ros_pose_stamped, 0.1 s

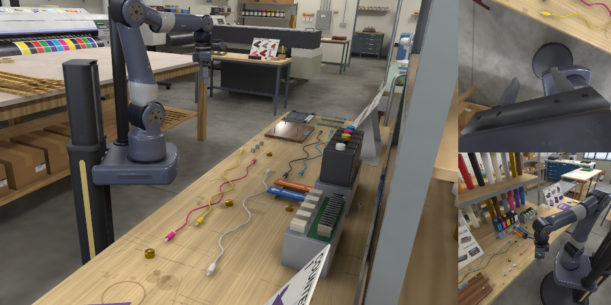R 280 192 298, 5 1 -100, 13 -99 0, 68. Base. Camera 249 -1365 585, 9 93 -37, 100 -8 4
pose: {position: {x: 0.2802, y: 0.1922, z: 0.2981}, orientation: {x: -0.997, y: -0.067, z: -0.027, w: 0.004}}
gripper: {position: 0.0679}
base: {forward: 0.0000, left: 0.0000, turn_left: 0.000}

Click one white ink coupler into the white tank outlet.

pose: {position: {x: 0.3125, y: 0.1519, z: 0.2698}, orientation: {x: -0.989, y: -0.136, z: -0.062, w: 0.009}}
gripper: {position: 0.0279}
base: {forward: 0.0001, left: -0.0001, turn_left: 0.000}
